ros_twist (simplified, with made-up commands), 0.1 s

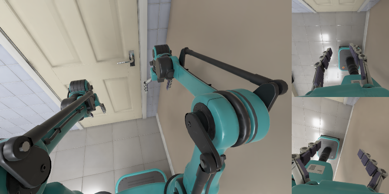R 541 -179 1066, 0 0 -100, 0 -100 0, 116. L 499 183 997, 14 0 -99, 20 -98 2, 60. Camera 48 -14 1665, 60 -12 -79, -19 -98 0

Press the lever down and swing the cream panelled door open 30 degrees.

right_twist: {linear: {x: -0.064, y: -0.029, z: -0.006}, angular: {x: 0.00, y: 0.00, z: 0.00}}
right_gripper: {position: 0.116}
left_twist: {linear: {x: 0.176, y: -0.120, z: 0.042}, angular: {x: -0.16, y: -0.49, z: 0.58}}
left_gripper: {position: 0.060}
